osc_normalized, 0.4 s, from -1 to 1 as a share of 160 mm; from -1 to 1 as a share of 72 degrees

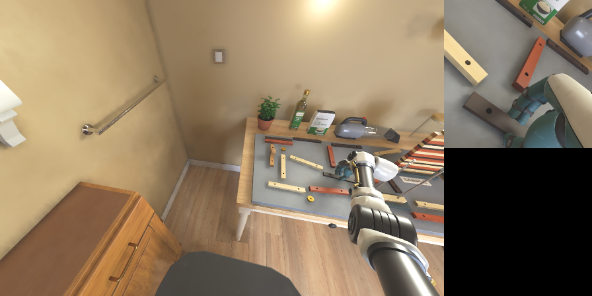R 643 -476 39, 0 0 -100, 99 -10 0, 17, tips 15 30 124, 23 61 125, 6 61 125, -10 41 60, -21 40 54. Base. Head 12 42. Camera 93 13 675, 70 15 -70, 20 -98 -1

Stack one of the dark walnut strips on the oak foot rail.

[-0.001, -0.003, 0.179, 0.000, 0.000, 0.000, 0.96, -0.006, 0.003, -0.003, 0.000, 0.000, 0.000, 0.000, 0.000, 0.000, 0.000, 0.006, -0.009, -0.003, 0.011, -0.017, 0.000, 0.000, 0.000, 0.000, 0.000]
